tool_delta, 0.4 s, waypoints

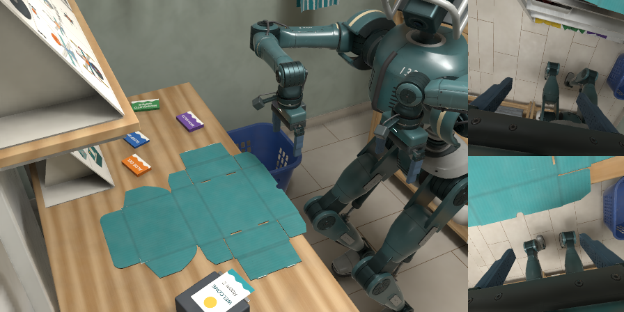R 133 865 1113, 0 100 0, -40 0 92, 110. L 376 797 928, 0 100 0, -40 0 92, 110. Base. Camera 1840, -1 64 77, 100 2 0

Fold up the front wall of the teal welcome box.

R500501500500500500500 L500501500500500500500 B506519511
